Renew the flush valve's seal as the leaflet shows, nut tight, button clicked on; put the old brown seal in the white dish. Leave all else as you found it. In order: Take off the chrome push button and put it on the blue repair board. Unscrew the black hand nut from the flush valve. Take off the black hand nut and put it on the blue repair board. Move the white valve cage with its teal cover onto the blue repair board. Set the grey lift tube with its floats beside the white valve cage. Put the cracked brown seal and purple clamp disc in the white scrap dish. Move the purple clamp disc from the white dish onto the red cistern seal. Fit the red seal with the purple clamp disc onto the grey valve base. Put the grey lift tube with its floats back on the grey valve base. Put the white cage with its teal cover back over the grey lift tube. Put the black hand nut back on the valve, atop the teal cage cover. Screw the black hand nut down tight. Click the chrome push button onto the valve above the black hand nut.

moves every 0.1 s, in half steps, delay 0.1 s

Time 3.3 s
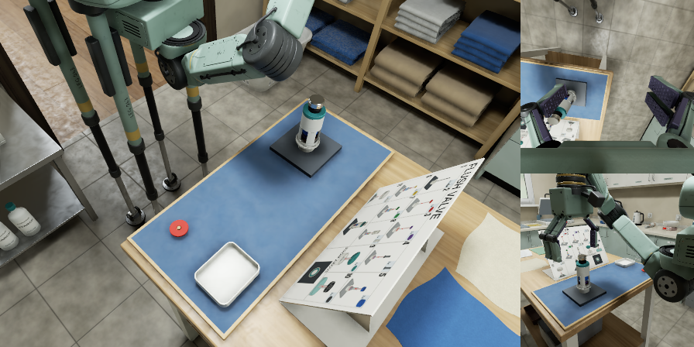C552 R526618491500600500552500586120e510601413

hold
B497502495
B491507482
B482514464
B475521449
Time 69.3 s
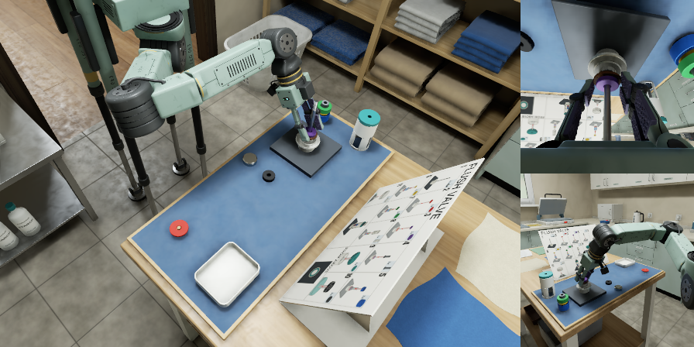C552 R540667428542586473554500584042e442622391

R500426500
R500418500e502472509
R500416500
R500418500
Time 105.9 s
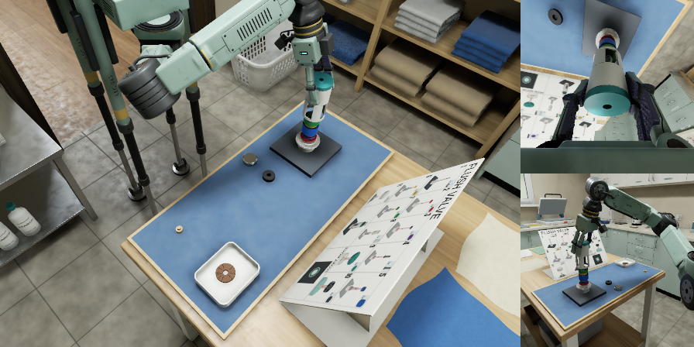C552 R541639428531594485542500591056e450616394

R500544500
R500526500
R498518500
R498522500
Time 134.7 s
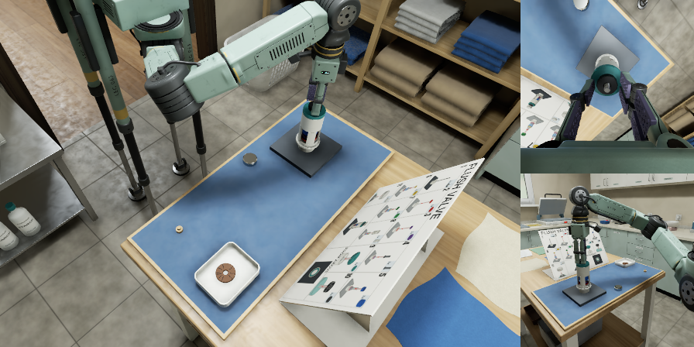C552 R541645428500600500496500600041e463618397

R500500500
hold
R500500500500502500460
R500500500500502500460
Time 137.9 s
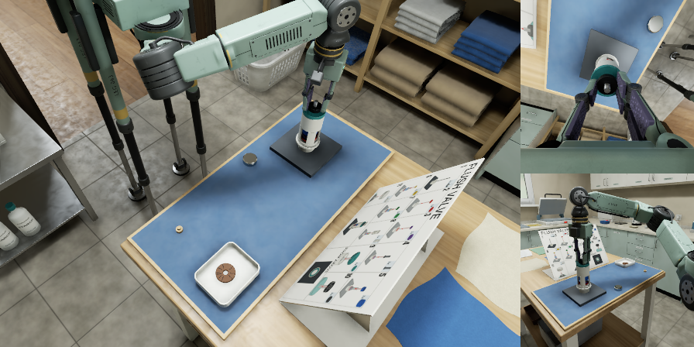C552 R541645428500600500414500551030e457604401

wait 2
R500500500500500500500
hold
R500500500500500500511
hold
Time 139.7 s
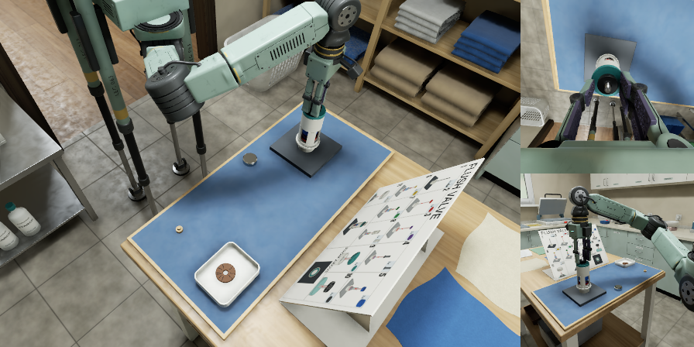C552 R541645428500600500466500406042e462615397

R500500500500388500500
R500500500500386500500e498494502
R500500500500382500500
R500498500500386500500e496494501
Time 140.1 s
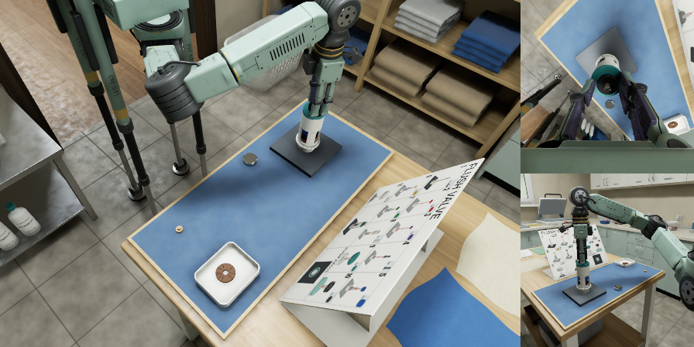C552 R541645428500600500546500411042e462616397

R502500500500386500500e500500500
R500500500500386500500e496494501
R500500500500384500500e500504498
R500500500500386500500e498496502
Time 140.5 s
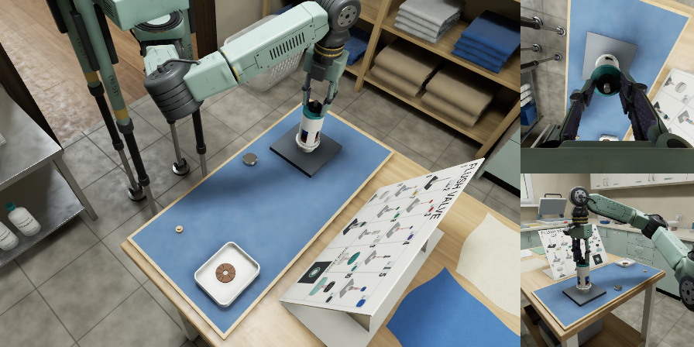C552 R541645428500600500597500474042e462615397

R500500500500386500500e502502500
R500500500500388500500e498496502
R500500500500386500500e502504498
R500500500500384500500e498494502
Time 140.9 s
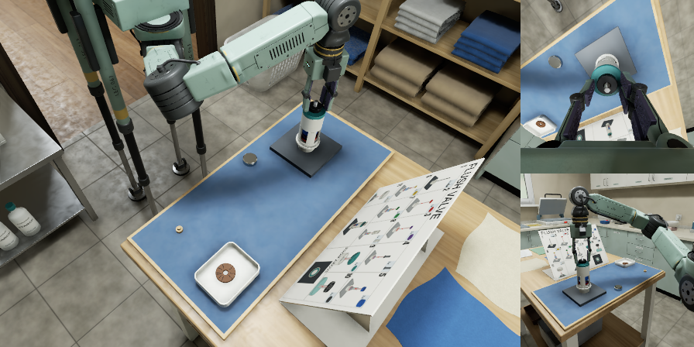C552 R541645428500600500584500554042e462615397

R500500500500384500500
R500500500500384500500e507512497
R500500500500392500500e500500500
R500500500498434500500
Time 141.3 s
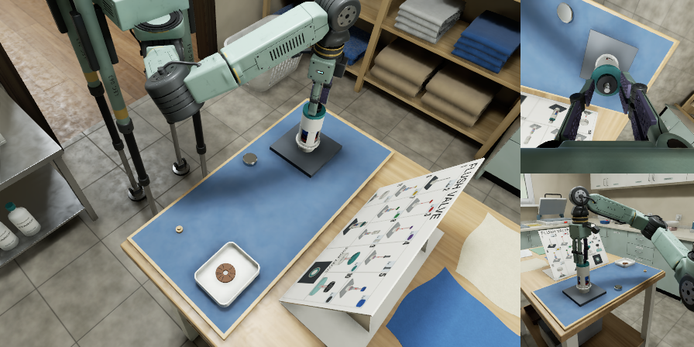C552 R541645428500600500516500599042e462616397

R500500500500476500500
hold
hold
R498500500498500500460
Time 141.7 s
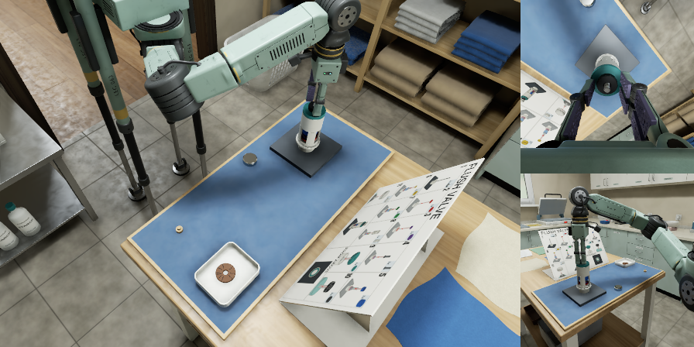C552 R541645428500600500496500600042e462616397

R498500500498508500460
R500500500500548500460
R502500500500588500500
R502500500500612500500e481456515
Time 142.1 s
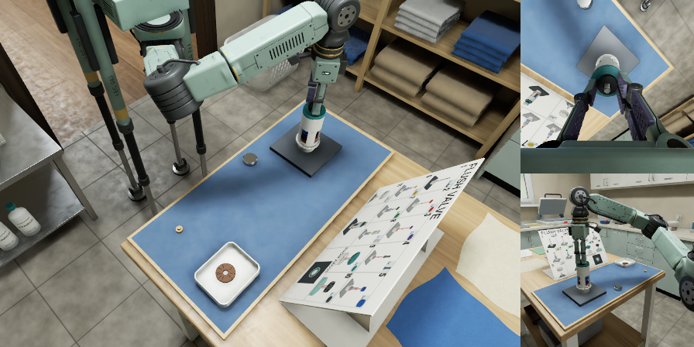C552 R541645428500600500519500598032e461613398

R500500500500614500500
R500500500500614500500e488474510
R500500500500614500500e495488505
R500500500500616500500e498496502
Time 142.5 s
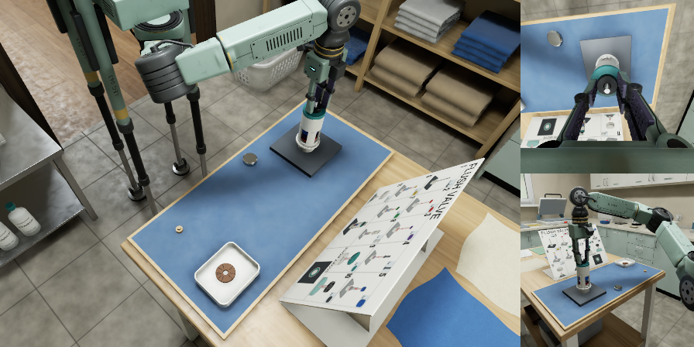C552 R541645428500600500584500554031e458607400

R500500500500616500500e498494502
R500500500500614500500e500504498
R500500500500614500500e498496502
R500500500500616500500e500500500
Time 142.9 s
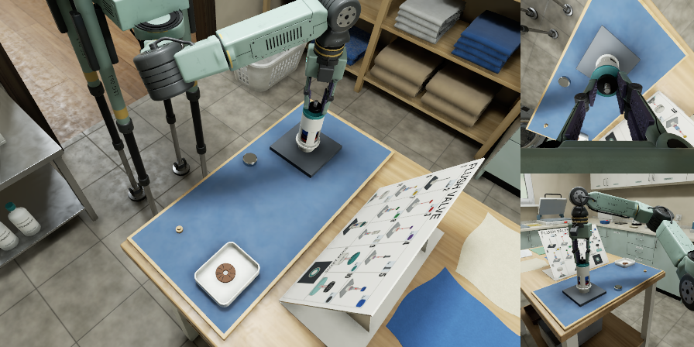C552 R541645428500600500596500473031e458607400

R500500500500616500500e498498500
R500500500500616500500e500504498
R500500500500614500500e500504498
R500500500500612500500e500500500
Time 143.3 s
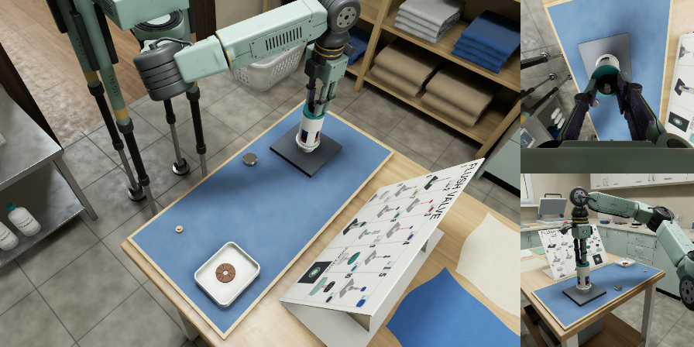C552 R541645428500600500545500411031e458607400

R500500500500616500500e500504498
R500500500500616500500e498496502
R500500500500616500500e500500500
R500500500500614500500e500498502
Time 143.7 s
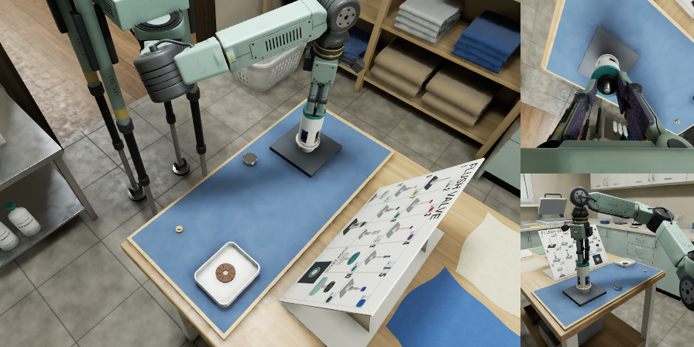C552 R541645428500600500463500407031e458607400

R500500500500614500500e500502500
R500500500500618500500e502504498
R500500500500618500500e500498500
R500500500500618500500e500496502
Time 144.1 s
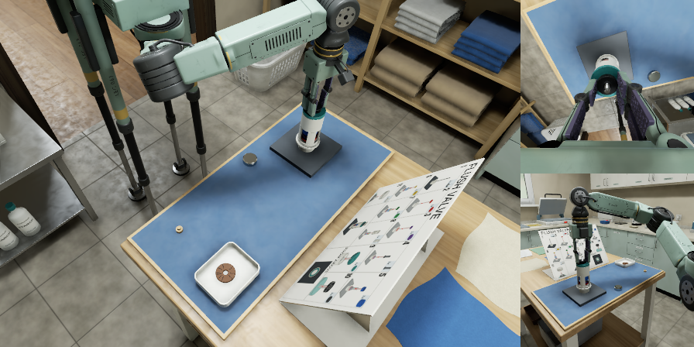C552 R541645428500600500408500462031e458607400

R500500500500622500500e497494504
R500500500502620500500e502502500
R500500502500610500500e498496502
R501500504500572500500
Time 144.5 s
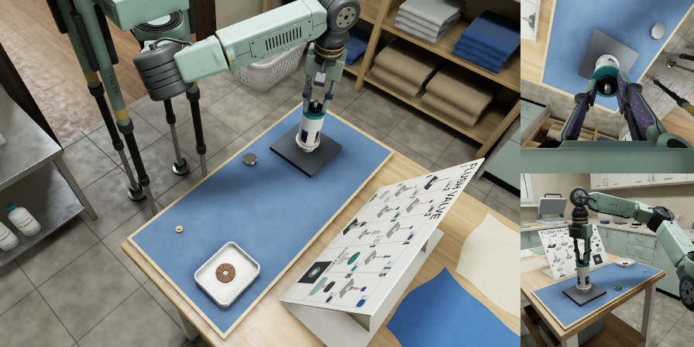C552 R540645427500600500410500543031e457607400

R502500502500532500500
hold
hold
R502500500502504500530
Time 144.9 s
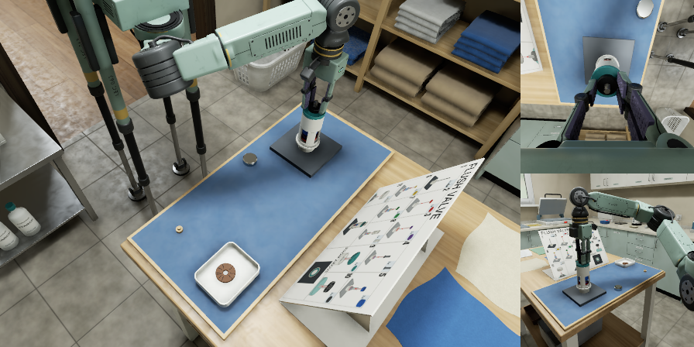C552 R541645428500600499420500560031e457606401

hold
hold
R500500500
hold
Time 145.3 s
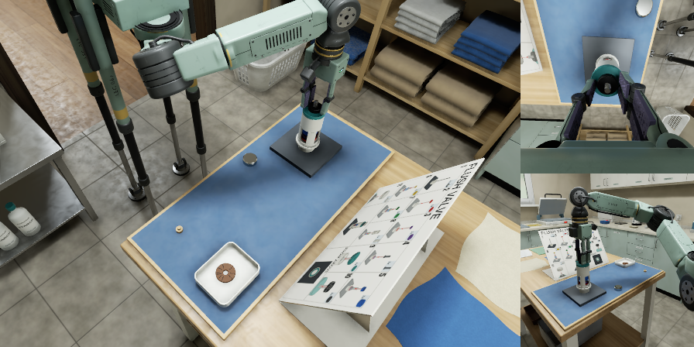C552 R541645428500600500421500562046e457606401

hold
hold
hold
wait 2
R500496500
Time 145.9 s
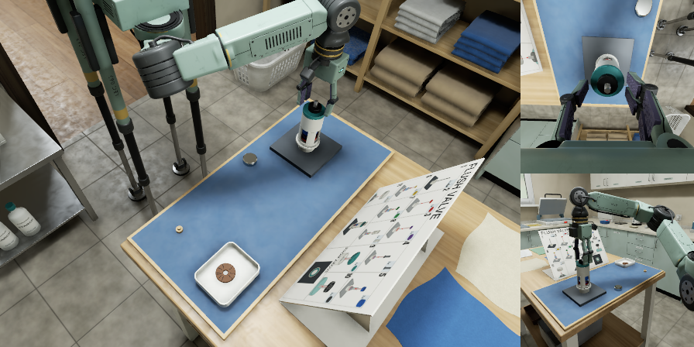C552 R541645428500600500421500562062e457606401

R500474500
R498452500
R482458497498498500500
R463480489500496500500
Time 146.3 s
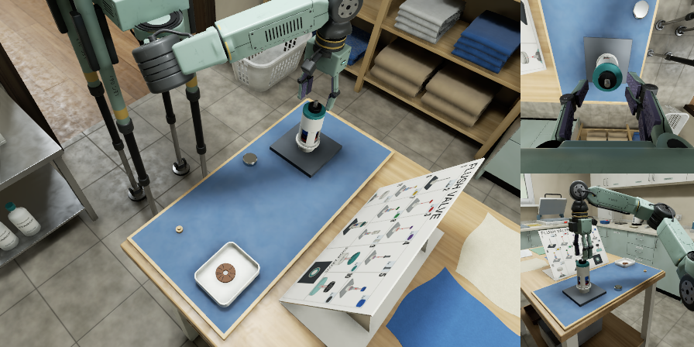C552 R539638428500600500421500561062e457603402

R435512477500492500500
R414538469500490500500e413532467
R404556467500490500500e403546465
R406562468502488500500e404552469
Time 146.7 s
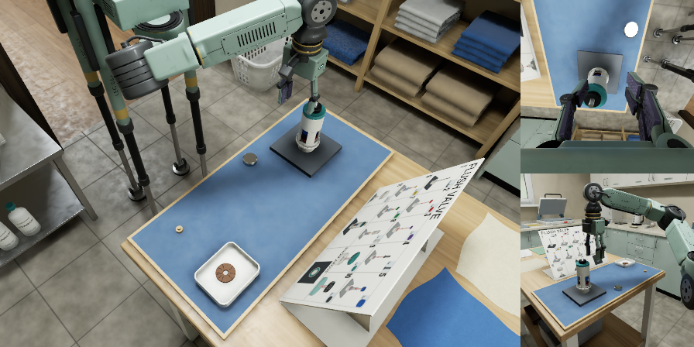C552 R524644422501600499417501556062e440608396

R410572470502488502500e407556476
R416580472500488502500e412558483
R429590476500490502500e423562487
R443594481500490500500e434562491
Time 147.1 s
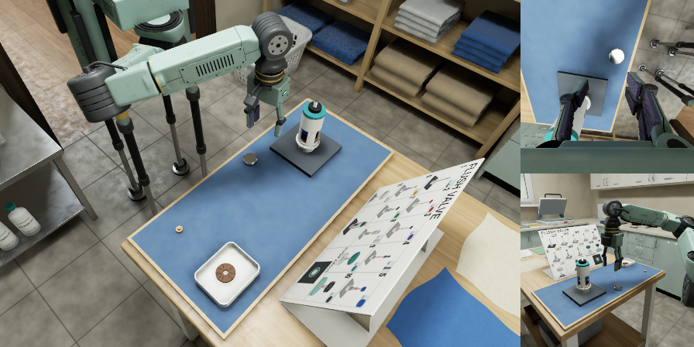C552 R506661416501600499413501549062e421620392

R463590489500490502500e457556492
R479582494500492502500
R493548497
R498518498500498500500
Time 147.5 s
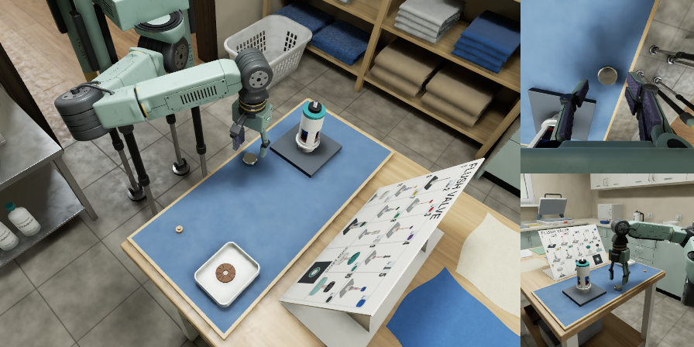C552 R501677414500600499410500545062e415630391

R500500500
hold
hold
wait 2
R500526500502500500492
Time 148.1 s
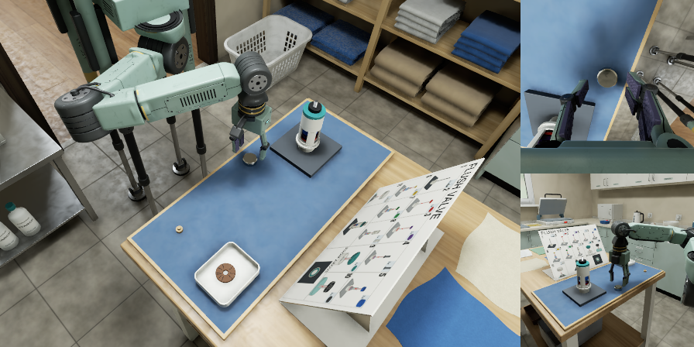C552 R501677414500600499410500544062e415630391

R500548500
R500546500
R502524500
R500508500
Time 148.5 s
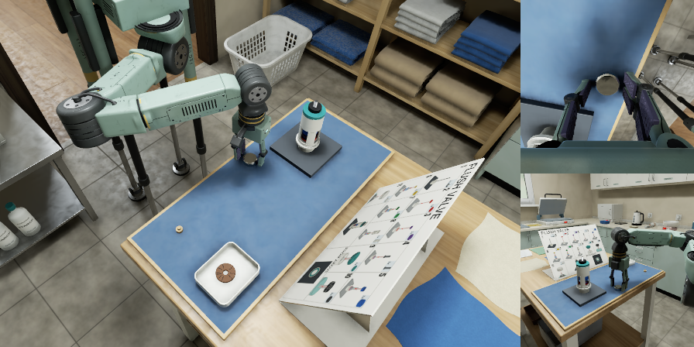C552 R501685414500600500410500544054e414634390

R500502500
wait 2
R500500500500500500460
R500500500500500500460
R500500500500500500460
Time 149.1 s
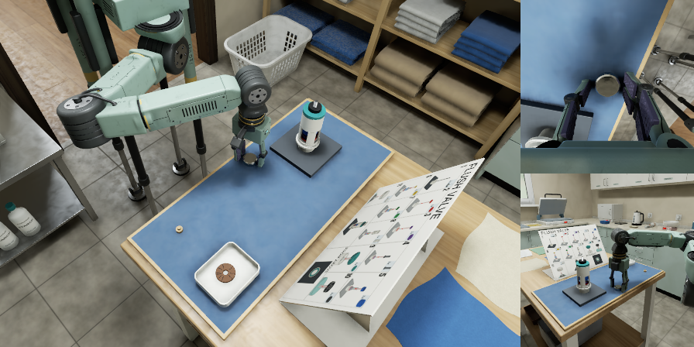C552 R501685414500600500410500544053e414634390

R500500500500500500460
R500500500500500500460
R500500500500500500490
R500500500500500500490
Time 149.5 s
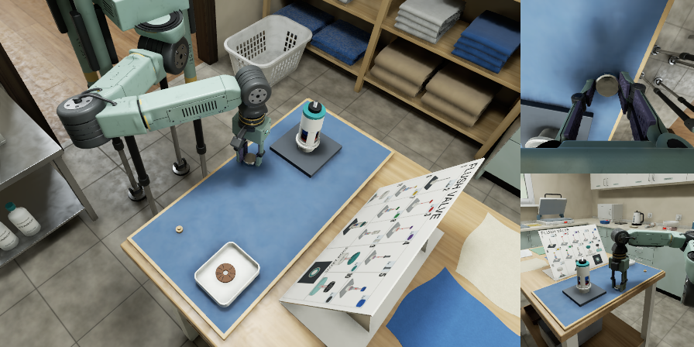C552 R501685414500600500410500544038e414634390

R500500500500500500490
R500498500
R500492500
R502472500
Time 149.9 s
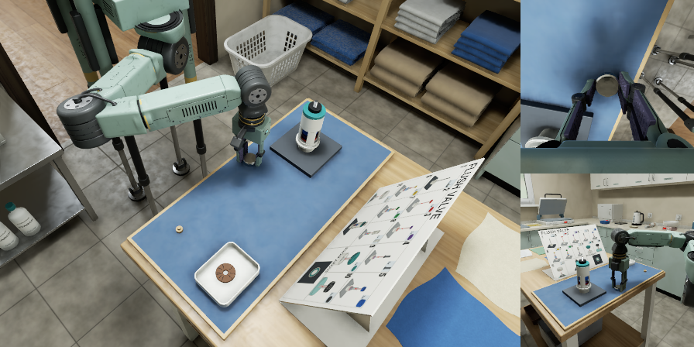C552 R501685414500600500410500544038e414633390

R506446501
R515426505e524464503
R529412510e540452504
R544408517e557450503
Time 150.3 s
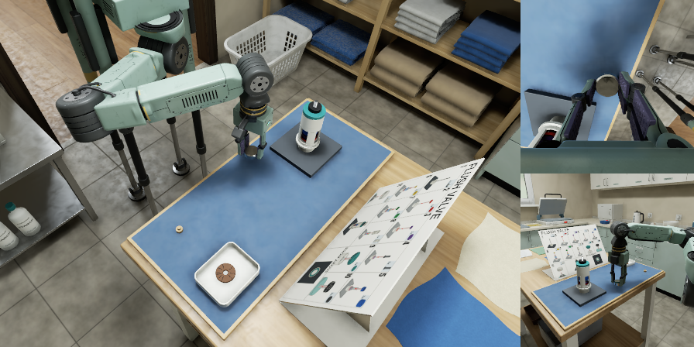C552 R503673415500600500410500544038e419626391

R555408519
R563416522
R569422523
R574428526498500500500
